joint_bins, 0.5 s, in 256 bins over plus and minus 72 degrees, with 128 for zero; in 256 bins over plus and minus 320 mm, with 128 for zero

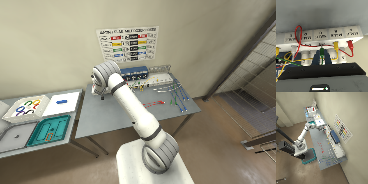R joints -27 52 93 63 -28 -39, 755 256 89, 80 -5 -60, 7 100 1, 14. Torso joints 566. Base. Head -17 47. Camera 0 127 747, 65 -20 -73, -29 -96 0

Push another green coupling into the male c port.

128 129 128 127 128 130 0 128 128 128 128 128 128
